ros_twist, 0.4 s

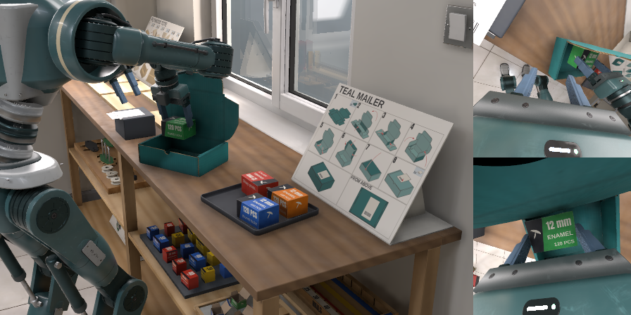R 496 -51 118, 27 0 -96, 4 -100 1, 85. L 473 123 175, 2 -51 -86, 5 -86 51, 58. Base. Camera -821 -1225 669, 76 55 -36, 58 -81 -1

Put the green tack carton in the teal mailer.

right_twist: {linear: {x: 0.004, y: 0.001, z: -0.069}, angular: {x: 0.00, y: 0.00, z: 0.02}}
right_gripper: {position: 0.083}
left_twist: {linear: {x: 0.000, y: 0.000, z: 0.000}, angular: {x: 0.00, y: 0.00, z: 0.00}}
left_gripper: {position: 0.058}
cmd_vel: {linear: {x: 0.000, y: 0.000}, angular: {z: 0.000}}
